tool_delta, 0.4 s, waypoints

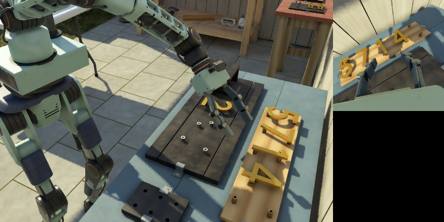R 207 546 673, 52 68 -52, -71 1 -71, 84. Base. Camera 633, 0 60 80, 100 0 0

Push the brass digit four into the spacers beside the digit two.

R561575591525505477500 B500500500
